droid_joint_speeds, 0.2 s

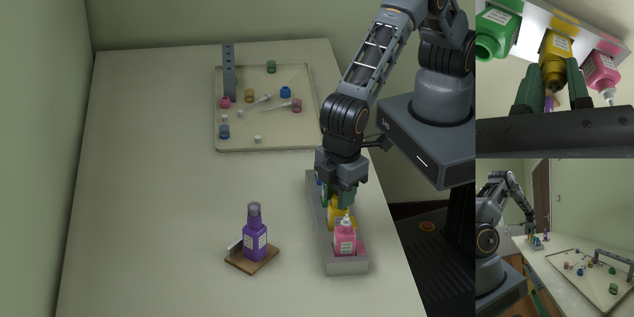R joints -35 35 84 0 61 -162, 490 296 107, 0 -1 -100, -30 96 -1, 28. Torso joints 408. Base. Camera 1086 1373 1082, -27 -76 -58, -93 36 -3

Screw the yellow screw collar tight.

[0.00, 0.02, -0.03, 0.00, 0.01, -0.01, 0.80, 0.000, 0.000, 0.000, 0.00]
